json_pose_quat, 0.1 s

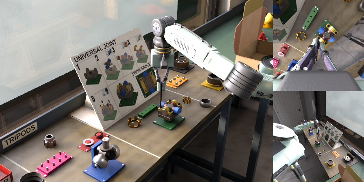R 661 74 172, 0 0 -100, -98 -21 0, 4. Base. Camera 498 1368 876, 17 -86 -49, -98 -20 0
{"arm": {"position": [0.661, 0.074, 0.172], "rotation": [0.001, -0.779, 0.627, -0.002], "gripper": 0.004}, "base": [0.000, 0.000, 0.000]}

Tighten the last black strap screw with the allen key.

{"arm": {"position": [0.662, 0.075, 0.172], "rotation": [0.001, -0.907, 0.420, -0.002], "gripper": 0.000}}
